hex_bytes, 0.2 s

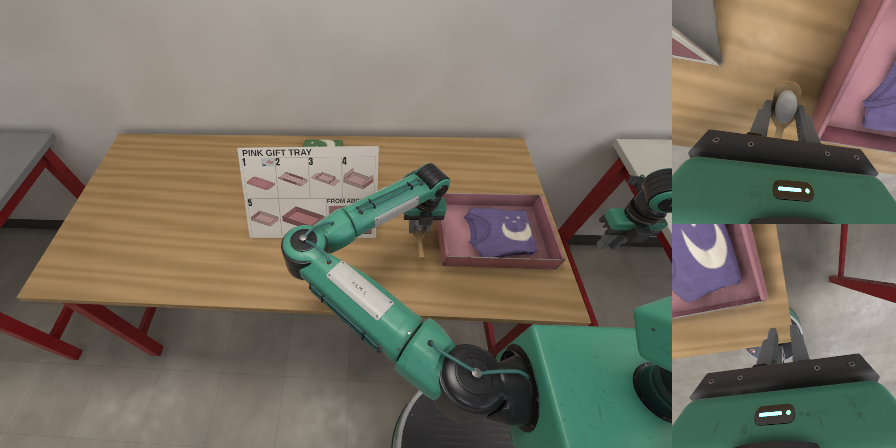R 667 791 481, 0 100 0, 100 0 -6, 19. L 216 884 605, 0 100 -1, 100 0 -3, 35. Base. Camera 1777, -3 81 58, 100 4 0

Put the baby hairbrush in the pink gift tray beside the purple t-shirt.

800800800800800800D468C191D7D680081C81EBE0800800800
